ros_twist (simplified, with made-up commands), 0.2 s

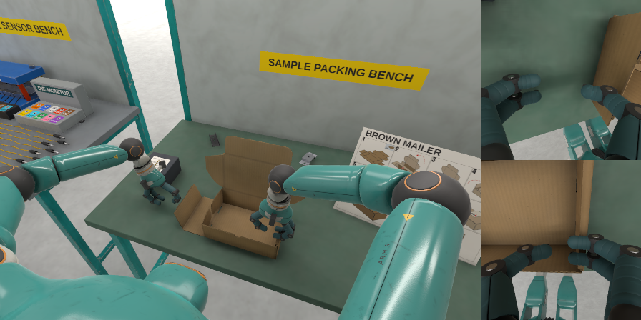R 468 -97 74, 2 8 -100, 0 -100 -8, 19, tips 0 -20 129, 12 16 128, -12 16 128. L 496 280 35, 0 -35 -94, 0 -94 35, 48, tips 0 33 130, 12 -32 131, -12 -32 131. Base. Camera 14 -173 752, 71 26 -65, 34 -94 -1

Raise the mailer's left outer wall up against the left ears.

right_twist: {linear: {x: 0.000, y: 0.000, z: 0.000}, angular: {x: 0.00, y: 0.00, z: 0.00}}
right_gripper: {position: 0.025}
right_thumb: {thumb_x: 0.000, thumb_y: 0.000, thumb_z: 0.000}
right_index: {index_x: 0.000, index_y: 0.007, index_z: 0.009}
right_middle: {middle_x: 0.000, middle_y: 0.001, middle_z: 0.005}
left_twist: {linear: {x: 0.007, y: 0.001, z: 0.003}, angular: {x: 0.00, y: 0.00, z: 0.00}}
left_gripper: {position: 0.048}
left_thumb: {thumb_x: 0.000, thumb_y: 0.000, thumb_z: 0.000}
left_index: {index_x: 0.000, index_y: 0.000, index_z: 0.000}
left_middle: {middle_x: 0.000, middle_y: 0.000, middle_z: 0.000}
cmd_vel: {linear: {x: 0.000, y: 0.000}, angular: {z: 0.00}}
